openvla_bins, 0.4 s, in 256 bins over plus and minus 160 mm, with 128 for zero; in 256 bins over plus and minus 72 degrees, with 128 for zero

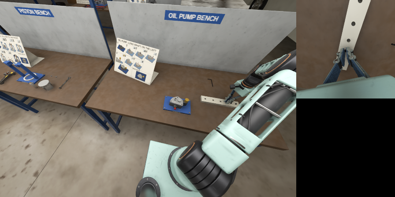R 613 19 761, 0 58 82, -29 -78 55, 8. Base. Camera 672, 0 -58 -82

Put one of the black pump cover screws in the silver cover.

121 109 101 128 122 119 0 128 128 128
